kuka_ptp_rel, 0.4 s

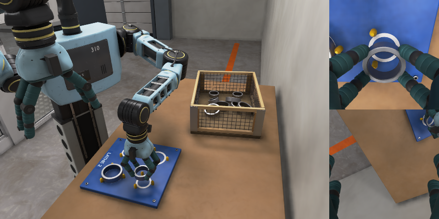R joints 144 36 -126 75 -51 102 119, 492 -256 395, 0 0 -100, 0 100 0, 112, tips 19 -66 131, 19 66 131, -19 66 131, -19 -66 131. L joints 79 3 -90 76 -100 87 99, 455 -64 67, -1 0 -100, 90 44 -1, 31, tips 20 23 130, 19 -24 130, -19 -24 131, -19 24 130. Torso joints 731. Base. Camera 926 -385 633, -63 58 -52, 70 71 -6

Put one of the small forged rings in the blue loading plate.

L: PTP_REL {A1 -0.01, A2 0.39, A3 0.00, A4 0.38, A5 0.00, A6 -0.01, A7 -0.01}
L: GRIP(16.5)
L: SET_index({index_x 0.0, index_y 0.0, index_z -1.0})
